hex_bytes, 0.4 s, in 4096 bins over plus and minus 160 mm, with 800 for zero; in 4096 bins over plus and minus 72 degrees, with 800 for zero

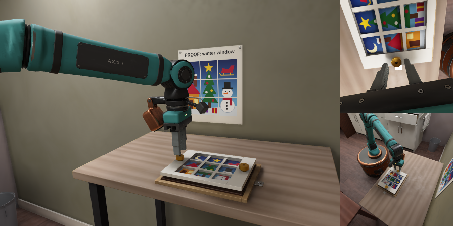R 16 255 703, 0 100 0, -40 0 -92, 36. Camera 326, -1 20 98, 100 6 0

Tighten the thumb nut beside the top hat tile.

B8E8687D47FF7FC693AC7
